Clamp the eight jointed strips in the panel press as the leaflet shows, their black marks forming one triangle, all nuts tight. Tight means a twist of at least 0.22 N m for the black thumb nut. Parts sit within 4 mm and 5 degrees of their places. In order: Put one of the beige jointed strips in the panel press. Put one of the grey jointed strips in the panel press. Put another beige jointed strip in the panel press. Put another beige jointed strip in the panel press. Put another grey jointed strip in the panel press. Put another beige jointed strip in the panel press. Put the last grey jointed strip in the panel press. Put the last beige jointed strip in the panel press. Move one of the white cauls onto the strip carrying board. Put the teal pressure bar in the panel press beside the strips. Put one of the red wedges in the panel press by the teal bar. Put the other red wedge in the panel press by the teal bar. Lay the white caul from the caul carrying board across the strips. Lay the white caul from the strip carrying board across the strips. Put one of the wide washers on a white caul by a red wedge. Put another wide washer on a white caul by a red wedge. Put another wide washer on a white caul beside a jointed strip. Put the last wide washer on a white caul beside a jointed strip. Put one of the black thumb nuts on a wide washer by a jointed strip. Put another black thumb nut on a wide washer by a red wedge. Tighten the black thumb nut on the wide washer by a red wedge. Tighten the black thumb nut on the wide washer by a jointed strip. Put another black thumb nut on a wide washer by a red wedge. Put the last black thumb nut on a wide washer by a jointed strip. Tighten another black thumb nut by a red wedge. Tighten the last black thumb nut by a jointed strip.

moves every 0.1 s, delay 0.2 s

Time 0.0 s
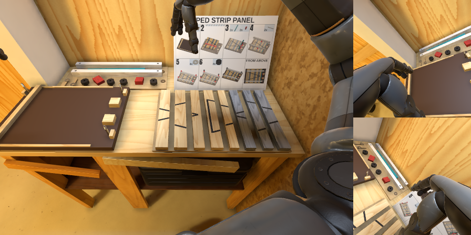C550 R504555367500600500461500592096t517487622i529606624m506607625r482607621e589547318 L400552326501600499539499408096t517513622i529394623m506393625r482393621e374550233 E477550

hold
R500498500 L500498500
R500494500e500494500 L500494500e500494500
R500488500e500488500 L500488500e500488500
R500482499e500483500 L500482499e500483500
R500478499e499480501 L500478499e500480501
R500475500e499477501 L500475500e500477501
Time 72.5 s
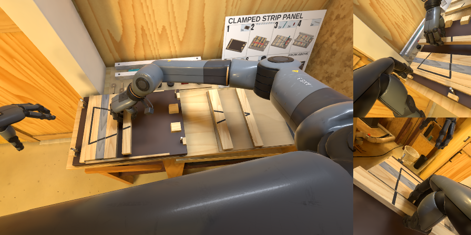C564 R449649322495600497401495488025t517525623i525566625m506566624r486567621e560582317 L389623299500600500456500410096t517513622i529394623m506393625r482393621e396592194 E488563

hold
hold
hold
R501500501
hold
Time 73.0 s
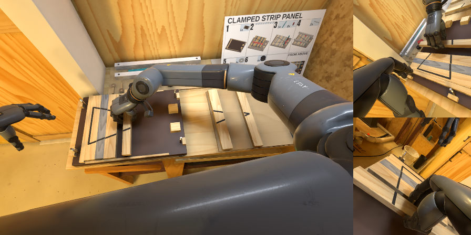C564 R449651322494600498401494488025t517525623i525566625m506566624r486567621e559583316 L388623299500600500456500410096t517513622i529394623m506393625r482393621e395592194 E488563

Rt503516496i499489497m500497499
hold
hold
R500507501499500500500
R500514502499499501500
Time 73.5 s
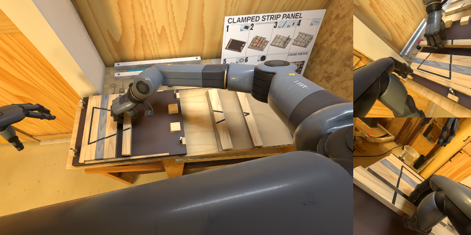C564 R449651323494600498401494488025t517524623i525566625m506566624r486567621e559583316 L388623299500600500456500410096t517513622i529394623m506393625r482393621e395592194 E488563

R499516501499499501500
R499513500t501512497i499491497m500498499r500499500
R500507499t500504499i500497499m500499499
R500503499t500499500i500501500m500501500r500501500
Rt500499500i500502500m500502500r500502500
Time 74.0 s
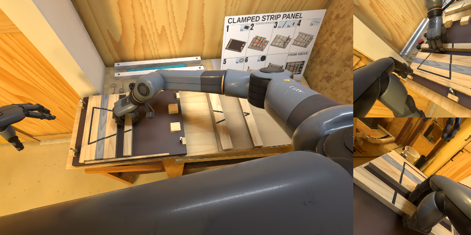C564 R448657323494600496401493488026t517524623i525566625m506566624r486566621e557587314 L388623299500600500456500410096t517513622i529394623m506393625r482393621e395592194 E488563

R501500500t500499500i500502500m500502500r500503500
Rt500498500i500502500m500503500r500503500
Rt500497500i500504500m500504500r500504500
Ri500503500
Rt500499500i500504500
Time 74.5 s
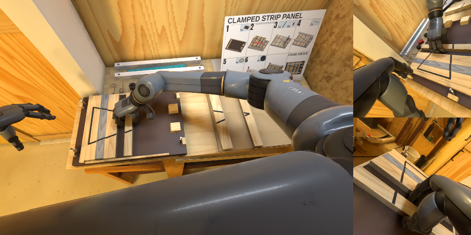C564 R449658323494600496401493488030t517522623i525569625m506569624r485569621e557588314 L388623299500600500456500410096t517513622i529394623m506393625r482393621e395592194 E488563

Rt500501500i500502500r500501500
R500500500500500501500i500501500
R501498500499500507500
R503496499498500515500
R505495500498500520500
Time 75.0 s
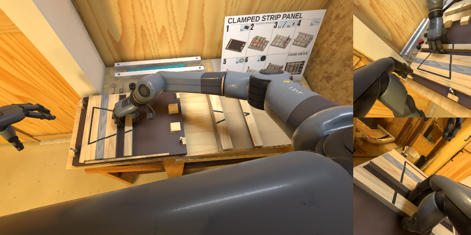C564 R448658323492600496401491487035t517521623i526573625m506572624r485572621e557588313 L388623299500600500456500410096t517513622i529394623m506393625r482393621e395592194 E488563

R504495500498500521500
R494497499499500515500
R483500498
R480500499
R484501499
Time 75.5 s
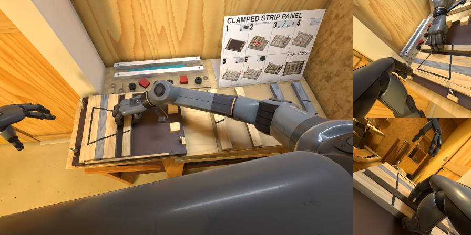C564 R447655323463593493408463488035t517521624i526573625m506572624r485572621e565601301 L388623299500600500456500410096t517513622i529394623m506393625r482393621e394592194 E488563

R491500499
hold
hold
hold
R498488500501500489500
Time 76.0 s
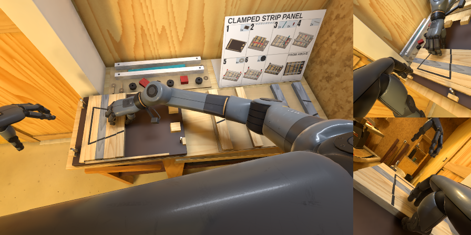C564 R441655322463593493408462488036t517521624i526573625m506572624r485572621e560601301 L388623299500600500456500410096t517513622i529394623m506393625r482393621e395592194 E488563

R500477500502501478500
R518477504502504478500
R539484506501507482500t500497500i500503500m500503500r500503500
R556491506499509490500t500495500i500505500m500506500r499506500
R565497506497510497500t500495500
